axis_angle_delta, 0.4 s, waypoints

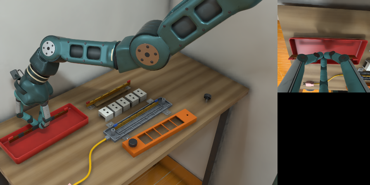R 529 279 57, 0 0 -100, -42 -91 0, 5, tips 0 -10 151, 8 5 151, -11 6 152. Base. Camera -174 577 733, 57 -56 -61, -67 -74 5

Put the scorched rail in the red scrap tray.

position: 0.1 -3.9 -0.5; rotation: 0.12 0.05 -0.99 0.5; gripper: 0.0; thumb: 0.0 0.2 0.0; index: -0.2 -0.1 -0.1; middle: 0.4 -0.3 -0.2
base: 0.0 0.0 0.0
